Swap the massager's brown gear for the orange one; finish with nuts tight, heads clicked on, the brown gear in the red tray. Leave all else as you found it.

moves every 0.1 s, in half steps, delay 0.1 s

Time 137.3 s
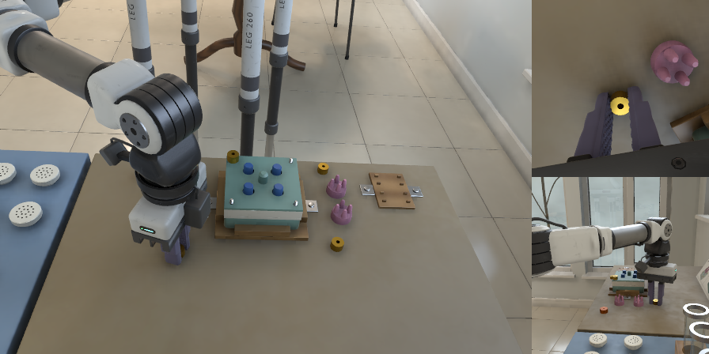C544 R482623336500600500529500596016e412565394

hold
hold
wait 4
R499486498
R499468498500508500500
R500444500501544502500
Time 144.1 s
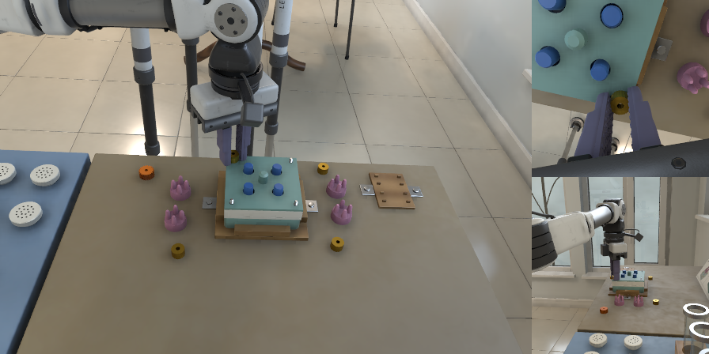C544 R499609371500600500418500442016e412562395

R498500501499450498500
R498500501500478500500
hold
hold
hold
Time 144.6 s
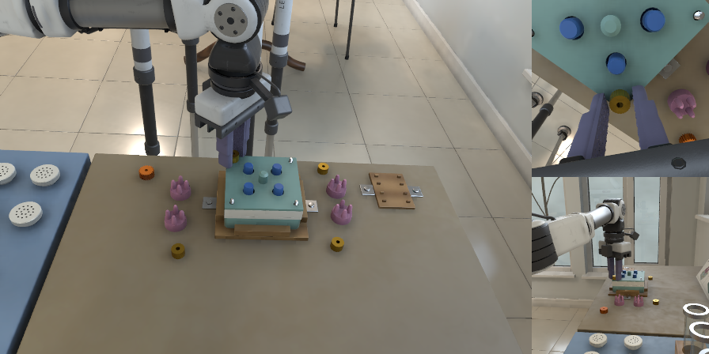C544 R499609372500600500442500419024e412563394

hold
R502500499500550500500
R502500499500598500500
R500500500500622500500
R498500501500624500500
R500500500500624500500
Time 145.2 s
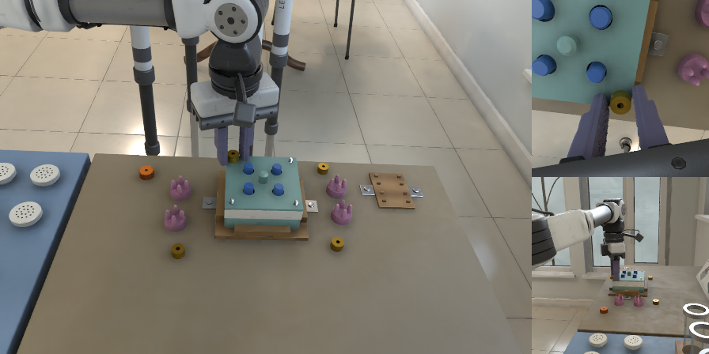C544 R499609371500600500404500472024e412561395

R500500500500624500500
R500500500502624499500
R500500500503624500500e501486502
R500500500501622502500
R502500499500622500500
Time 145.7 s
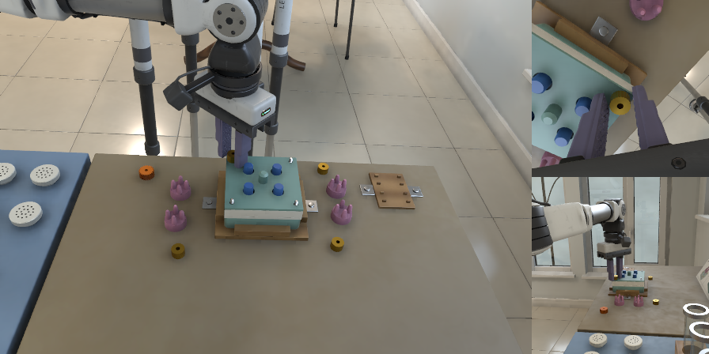C544 R499609371500600500432500573024e411555396

R500498500500624500500
R500498500500624500500
R500500500501624502500
R500500500500624500500
R500500500500624500500e504478505
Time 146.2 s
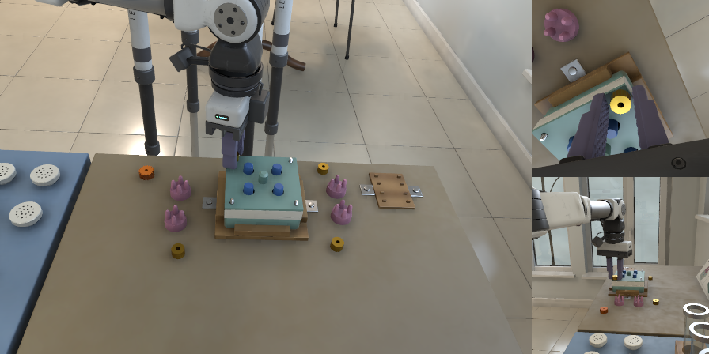C544 R499609371500600500524500597024e412549397

R500500500500624500500
R500500500502624499500
R500498500502624499500
R500500500501624502500
R500500500501624502500e503494500
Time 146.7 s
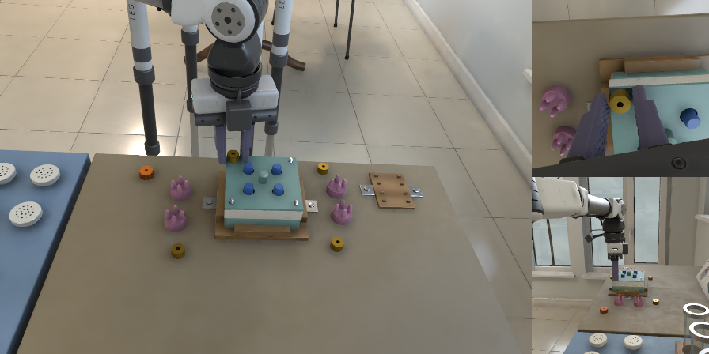C544 R499609371500600500599500510024e412542399

R500500500501622502500e499504498
R500500500500622500500e500502500
R500500500500624500500e497506500
R500500500500618500487
R500500500503586500500
